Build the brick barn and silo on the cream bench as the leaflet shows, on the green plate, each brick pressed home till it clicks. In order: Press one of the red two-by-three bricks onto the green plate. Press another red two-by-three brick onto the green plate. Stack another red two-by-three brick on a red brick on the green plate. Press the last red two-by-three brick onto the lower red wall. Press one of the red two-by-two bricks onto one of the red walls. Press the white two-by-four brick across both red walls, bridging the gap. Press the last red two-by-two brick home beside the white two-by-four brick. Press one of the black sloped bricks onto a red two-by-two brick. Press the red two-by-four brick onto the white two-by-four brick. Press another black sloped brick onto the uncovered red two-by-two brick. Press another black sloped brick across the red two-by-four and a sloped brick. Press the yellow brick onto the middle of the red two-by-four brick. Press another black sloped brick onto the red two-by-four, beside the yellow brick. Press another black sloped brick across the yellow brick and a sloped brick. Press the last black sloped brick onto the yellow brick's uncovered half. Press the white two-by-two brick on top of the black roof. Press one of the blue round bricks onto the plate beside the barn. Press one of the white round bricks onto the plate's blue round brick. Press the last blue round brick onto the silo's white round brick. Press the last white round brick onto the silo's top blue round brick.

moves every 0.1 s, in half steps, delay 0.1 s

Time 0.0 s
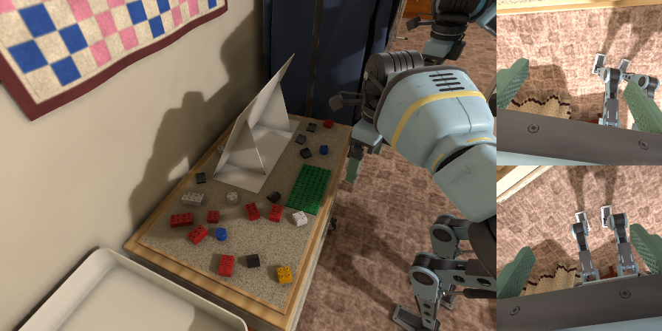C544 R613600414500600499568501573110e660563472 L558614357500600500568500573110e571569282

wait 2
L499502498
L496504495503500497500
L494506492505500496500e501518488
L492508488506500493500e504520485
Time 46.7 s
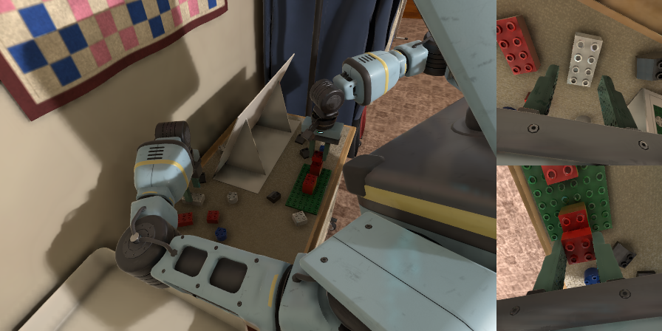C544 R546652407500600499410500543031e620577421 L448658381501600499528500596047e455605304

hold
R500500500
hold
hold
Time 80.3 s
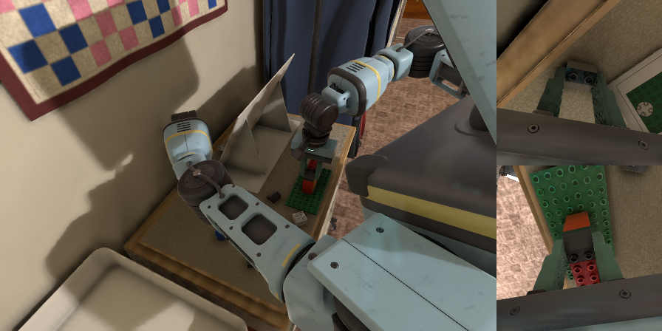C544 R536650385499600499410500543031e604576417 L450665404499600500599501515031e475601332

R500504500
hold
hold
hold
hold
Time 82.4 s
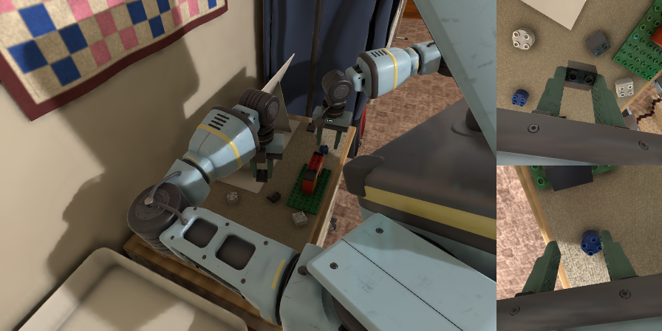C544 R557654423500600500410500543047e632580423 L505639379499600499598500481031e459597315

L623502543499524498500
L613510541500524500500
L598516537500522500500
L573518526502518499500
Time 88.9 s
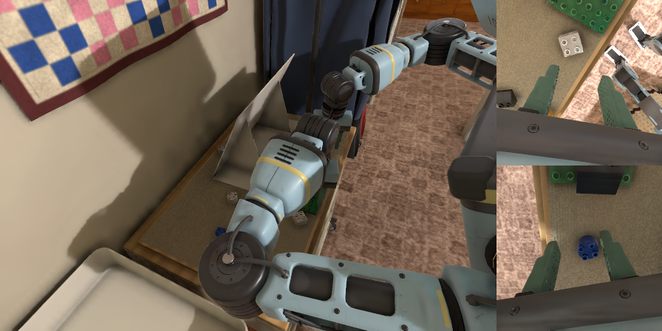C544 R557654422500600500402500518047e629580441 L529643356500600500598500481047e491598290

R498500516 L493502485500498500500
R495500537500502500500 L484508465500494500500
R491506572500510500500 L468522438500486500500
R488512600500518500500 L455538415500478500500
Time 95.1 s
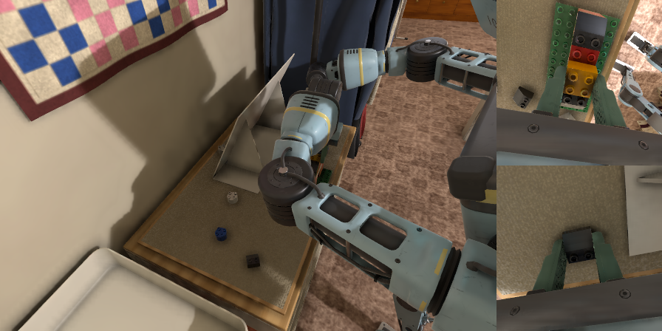C544 R552666465500600500410500544031e622591439 L542644397500600500590500456031e512595326

L498522501
L498528501
L498528501
L498530501
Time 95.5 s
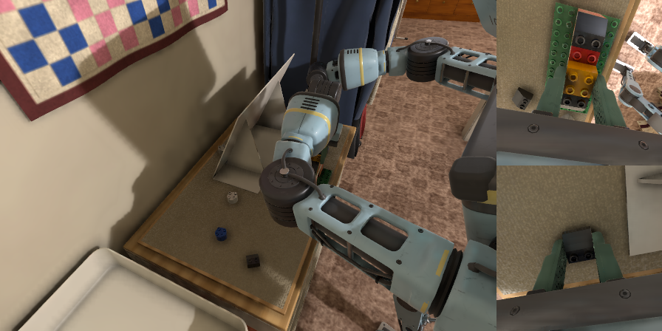C544 R552666465500600500410500544031e622591438 L542645397500600500590500456031e513596326

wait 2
L498516501
L498506501498498501512
L498502501
hold
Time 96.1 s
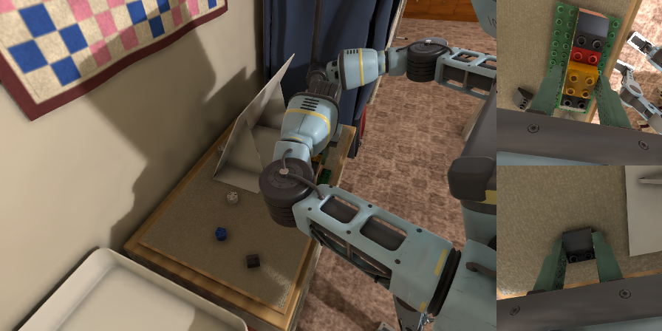C544 R552666465500600500410500544031e622591439 L541646397499600500590500457039e513596326

hold
L502496499
L497480497e495484498
L490464493500494500500e491474495
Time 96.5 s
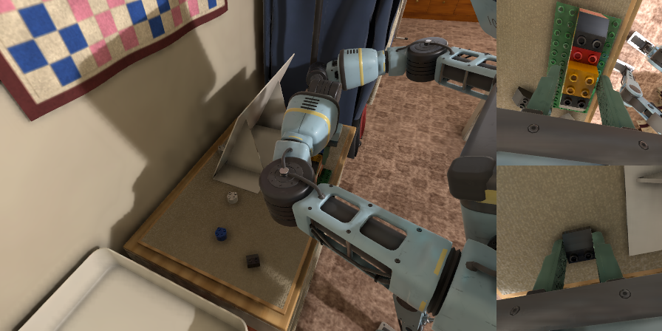C544 R552666465500600500410500544031e622591439 L541645397499600499590500457043e513596326

L472452482500480500500
L452452467499462498504
L426476452500440500500
L409508444500422500500
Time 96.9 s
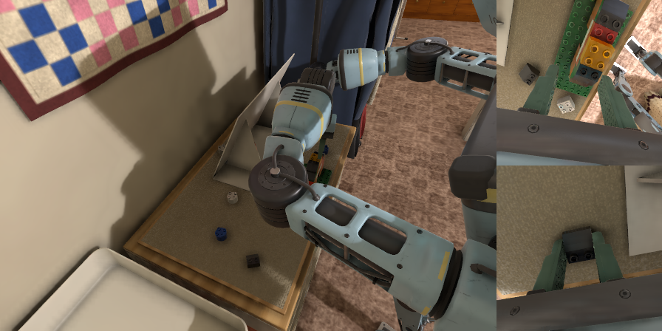C544 R552666465500600500410500544031e622590438 L534635392500600499597500476047e508591322

L406548448500410500500
L413574458500406500500e468538438
L432586471500414500500
L451582485500430500500
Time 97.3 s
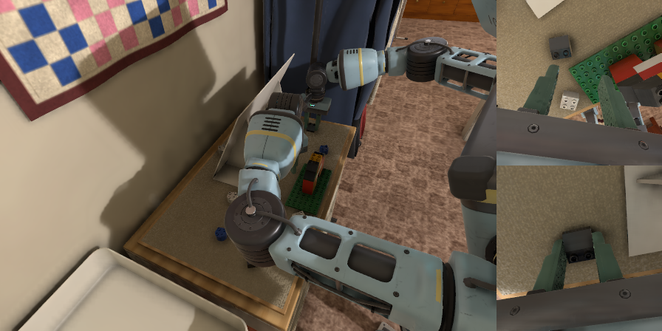C544 R552666465500600500410500544031e622590438 L517644383500600500594500533047e499597309

L473564494500452500500
L488540499500472500500
L496518502
L500506500500498500500
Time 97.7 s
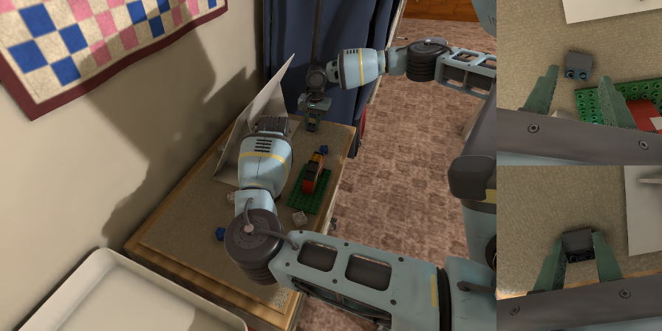C544 R552666465500600500410500544031e622590438 L509658381500600500575500566047e498604305

hold
hold
L497508499498500501500
L497520499498498501500
L500530500
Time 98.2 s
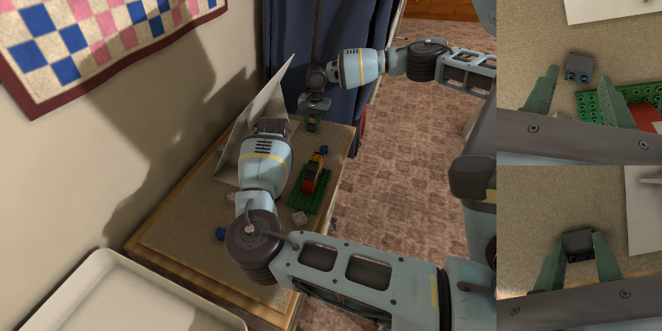C544 R552666465500600500410500544031e622590438 L509659381500600500574500567047e499605305

L500530500
L500524500
L500514500
hold
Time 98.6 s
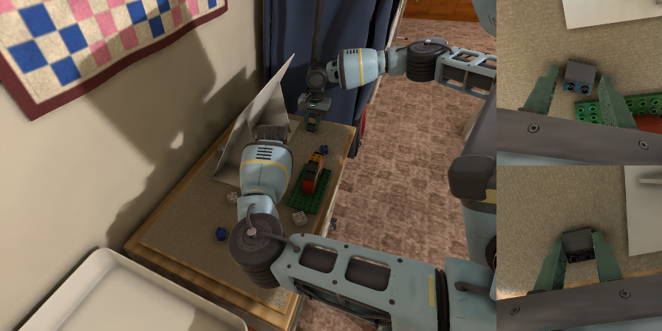C544 R552666465500600500410500544031e622590438 L509665381500600499574501568047e500608305

hold
L499500498500500500460
L499500498500500500460
L500502500500500500460
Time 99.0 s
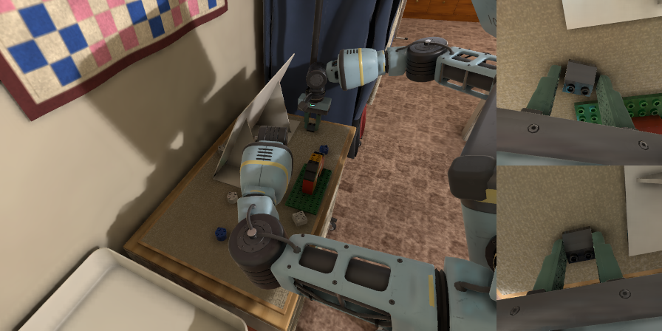C544 R552666465500600500410500544031e622590438 L509666381500600499574501568036e500608305

L500502500500500500469
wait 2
L502494504
L501482508500504500500
L505466522500510500500
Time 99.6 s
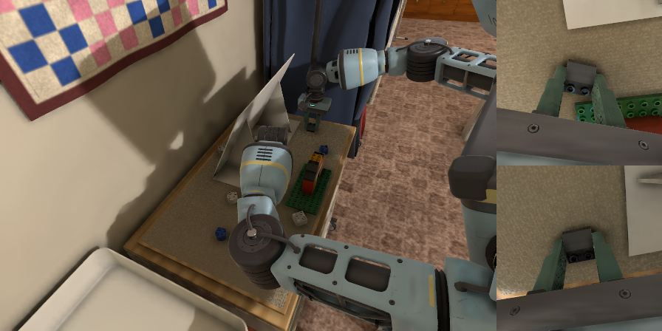C544 R552666465500600500410500544031e622590438 L509665381500600499574501568031e500608305

L509456535500520500500
L518444554500534500500e520458555
L528434566498550501500
L541428571498564501500
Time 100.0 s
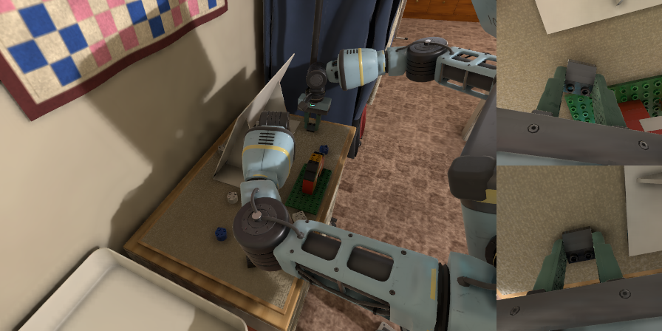C544 R552666465500600500410500544031e622590438 L511656388500600499583500556031e502602312

L555430568500574500500
L566438554500576500500
L574446541500576500500
L580462526500568500500
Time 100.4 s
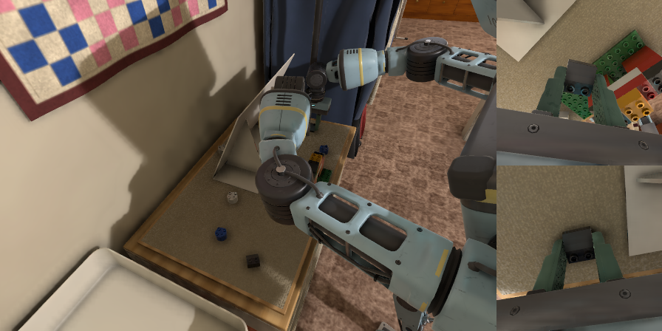C544 R552666465500600500410500544031e622590438 L520643401499600498599501514031e512593327

L579478515500556500500e527482525
L570498505500542500500
L557510500500530500500
L541524499500518500500
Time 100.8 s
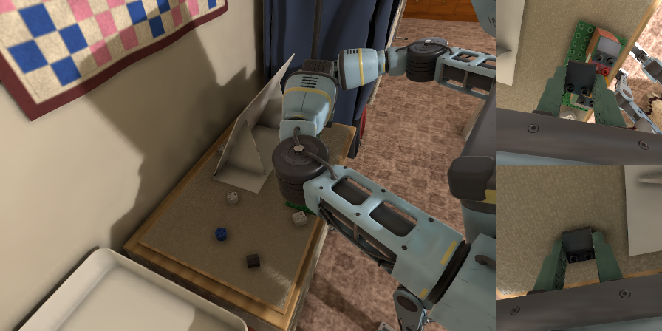C544 R552666465500600500410500544031e622591439 L539636406498600498594501465031e519589333

L524532500500510500500
L513528499
L504518500
L500508500
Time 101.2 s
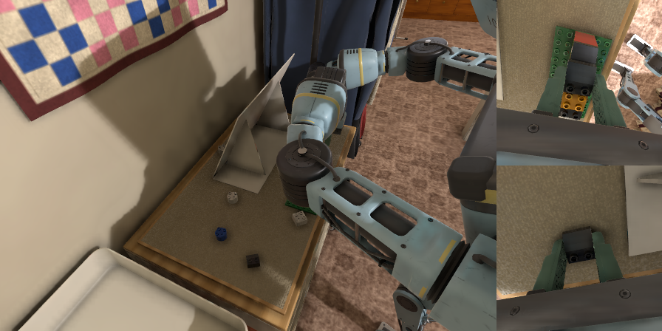C544 R552666465500600500410500544031e622591439 L545642405498600498590501457031e521592334

hold
hold
hold
L497506497
L496510495
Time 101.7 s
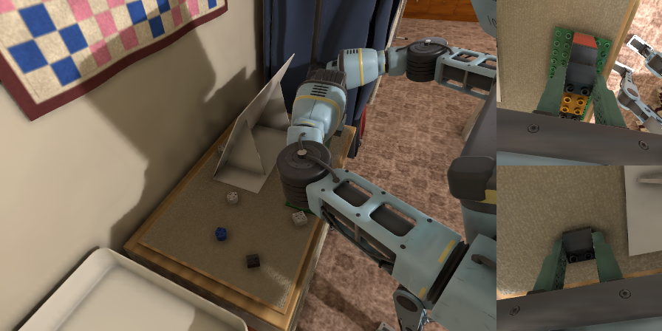C544 R552666465500600500410500544031e622591439 L545643405498600498590501457031e521593334

L499508494
L501506493
L498506495
L495508498
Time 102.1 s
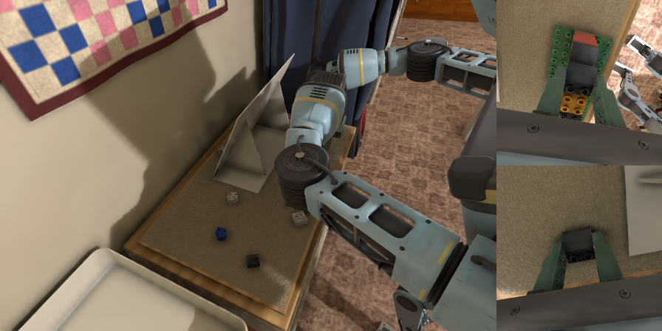C544 R552666465500600500410500544031e622591439 L545644405498600499590502457031e520594333

L496514502
L498522501
L498528501
L498530501
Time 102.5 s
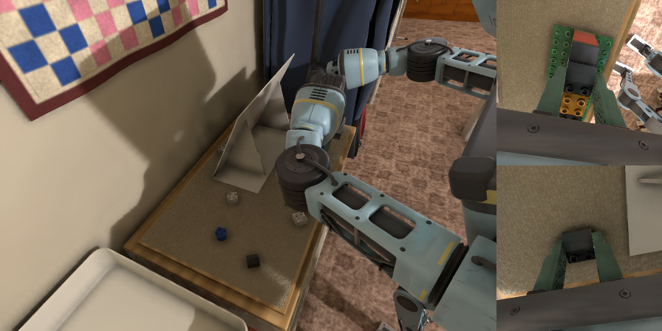C544 R552666465500600500410500544031e622591439 L545645404498600499590501457031e520594333

hold
hold
L498518501
L498506501498500501512
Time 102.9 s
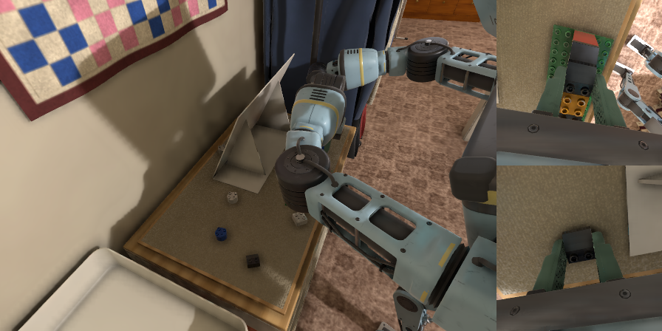C544 R552666465500600500410500544031e622591438 L545645404498600499590501456031e520594333

L498504501
hold
hold
hold
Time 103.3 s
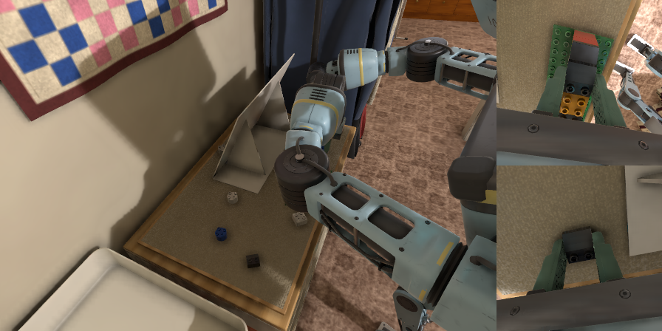C544 R552666465500600500410500544031e622591439 L545645404498600499590501456031e520594333

hold
hold
hold
R495494485 L498480495500498500500
R490484467 L492462486500496500500e484478490
